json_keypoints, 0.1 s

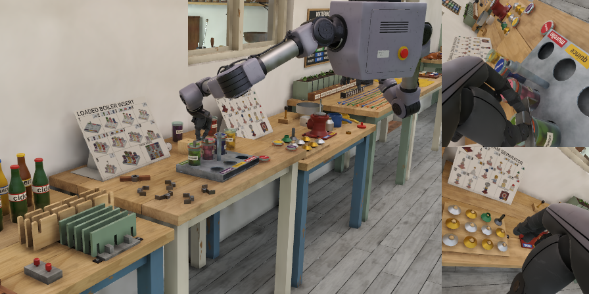R 496 -329 317, 6 0 -100, 100 0 6, 96, tips 15 -12 123, 26 105 124, 5 106 125, -16 106 122, -40 102 103. L 427 477 166, 24 8 -97, -51 86 -6, 4, tips 14 -33 124, 22 -60 125, 5 -44 63, -12 -42 56, -28 -40 51. Base. Camera -1447 1308 709, 86 -42 -28, -44 -90 2
{"right": {"points": [488.3, -329.6, 436.7, 438.0, -329.4, 313.3, 553.8, -329.4, 320.7], "thumb": [15.0, -12.1, 123.1], "index": [25.9, 105.4, 124.4], "middle": [5.0, 106.3, 125.3], "ring": [-16.1, 106.2, 121.7], "little": [-39.7, 102.0, 103.2]}, "left": {"points": [397.6, 467.1, 282.0, 420.2, 487.4, 165.3, 432.8, 466.5, 166.6], "thumb": [14.5, -32.8, 123.9], "index": [21.6, -59.9, 125.1], "middle": [5.0, -44.5, 63.2], "ring": [-11.7, -42.3, 55.6], "little": [-27.7, -39.8, 50.6]}, "base": [0.0, 0.0, 0.000]}

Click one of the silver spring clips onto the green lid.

{"right": {"points": [488.3, -329.7, 436.8, 438.0, -329.5, 313.4, 553.8, -329.5, 320.7], "thumb": [15.0, -12.0, 123.1]}, "left": {"points": [435.5, 467.1, 296.9, 456.6, 489.8, 180.5, 469.3, 474.4, 181.5], "thumb": [16.5, -43.7, 120.9], "index": [20.7, -50.1, 121.6], "ring": [-11.6, -42.3, 55.6], "little": [-27.5, -39.9, 50.5]}, "base": [0.1, 0.0, 0.000]}
